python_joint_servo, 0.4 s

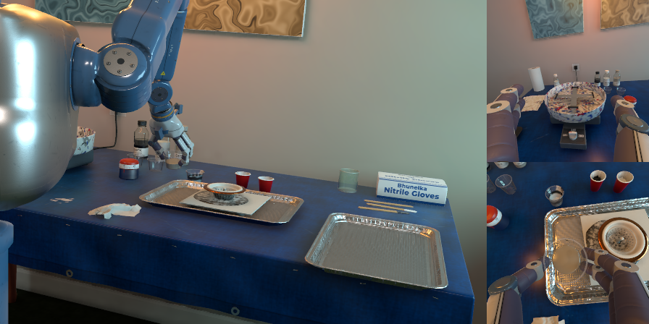R joints 146 15 122 60 22 42, 565 -326 127, 50 -23 -84, -46 -89 -3, 45, tips 0 -35 145, 12 28 147, -12 25 147. L joints 149 32 130 -35 60 66, 625 230 288, 95 -30 -7, -31 -94 -16, 126, tips 0 75 145, 12 -74 147, -12 -74 147. Torso joints 650. Camera -878 -318 414, 97 -14 -20, -12 -99 8
right.servo_j([2.555, 0.264, 2.131, 1.047, 0.390, 0.729])
right.gripper.move(0.045)
right.move_thumb(0.000, -0.035, 0.145)
right.move_index(0.012, 0.028, 0.147)
right.move_middle(-0.012, 0.025, 0.147)
left.servo_j([2.593, 0.560, 2.268, -0.609, 1.050, 1.156])
left.gripper.move(0.126)
left.move_thumb(0.000, 0.075, 0.145)
left.move_index(0.012, -0.074, 0.147)
left.move_middle(-0.012, -0.074, 0.147)
torso.move(0.650)

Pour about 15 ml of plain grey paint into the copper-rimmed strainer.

right.servo_j([2.489, 0.302, 2.113, 1.014, 0.629, 0.939])
right.gripper.move(0.030)
right.move_thumb(0.000, -0.031, 0.145)
right.move_index(0.012, 0.022, 0.146)
right.move_middle(-0.012, 0.023, 0.145)
left.servo_j([2.593, 0.558, 2.268, -0.608, 1.051, 1.157])
